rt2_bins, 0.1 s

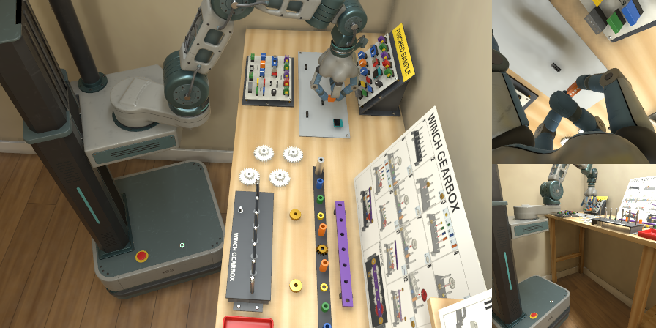R 594 -150 871, 0 0 -100, -33 -94 0, 84, tips 0 -126 136, 18 0 156, 0 -23 110, -18 0 156. Base. Camera 114 -912 1725, 17 57 -81, 96 -29 -1

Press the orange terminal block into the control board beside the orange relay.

0 123 136 129 128 127 143 121 128 128 128 128 128 128 128 128 128 128 128 128 128 128 128
